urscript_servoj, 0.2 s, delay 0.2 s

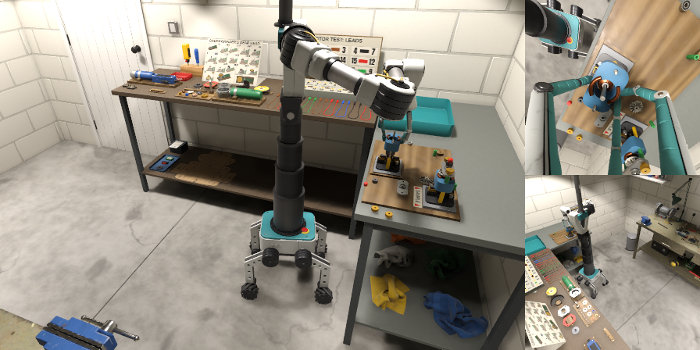R joints 75 47 -88 129 76 -89 98, 445 -129 986, 0 0 -100, 96 -27 -1, 43, tips 0 -48 199, 7 16 195, -7 16 195. Torso joints 477. Base. Camera 22 -1445 1658, -9 83 -54, 100 9 -2
servoj([1.3033, 0.8256, -1.5396, 2.2534, 1.3250, -1.5563, 1.7044])
rq_move(193)
set_thumb([0.000, -0.048, 0.199])
set_index([0.007, 0.016, 0.195])
set_middle([-0.007, 0.016, 0.195])
set_torso([0.477])
set_base([0.000, 0.000, 0.0000])

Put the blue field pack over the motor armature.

servoj([1.2491, 0.8178, -1.5797, 2.2181, 1.2497, -1.5084, 1.6896])
rq_move(214)
set_thumb([0.000, -0.010, 0.191])
set_index([-0.002, -0.004, 0.188])
set_middle([0.002, -0.004, 0.188])
set_torso([0.479])
set_base([0.000, 0.000, 0.0001])
